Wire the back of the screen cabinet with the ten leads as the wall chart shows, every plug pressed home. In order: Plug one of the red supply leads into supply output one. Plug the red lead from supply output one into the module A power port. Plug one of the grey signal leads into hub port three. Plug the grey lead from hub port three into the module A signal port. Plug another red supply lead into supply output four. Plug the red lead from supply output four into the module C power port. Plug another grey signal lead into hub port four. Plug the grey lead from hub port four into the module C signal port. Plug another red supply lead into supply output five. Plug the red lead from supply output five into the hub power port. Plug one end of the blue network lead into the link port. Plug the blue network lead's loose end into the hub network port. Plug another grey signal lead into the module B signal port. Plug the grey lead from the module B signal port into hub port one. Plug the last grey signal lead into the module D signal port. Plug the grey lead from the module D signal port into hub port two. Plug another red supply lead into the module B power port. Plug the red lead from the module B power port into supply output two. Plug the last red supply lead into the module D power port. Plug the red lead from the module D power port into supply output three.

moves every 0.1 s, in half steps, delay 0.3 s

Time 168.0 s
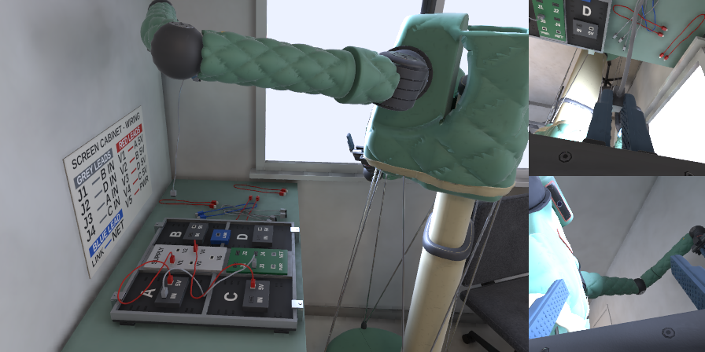C524 R601618613460414469421514560110e746634623 L445556582543590498505499600011e460521463

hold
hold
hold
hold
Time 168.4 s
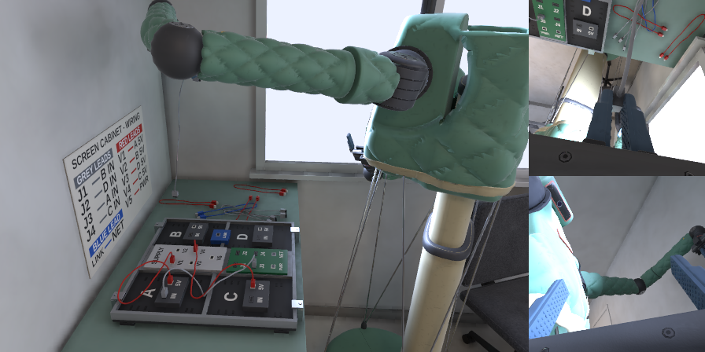C524 R601618613460414469421514560110e746634623 L445556582543590498505499600011e460521463

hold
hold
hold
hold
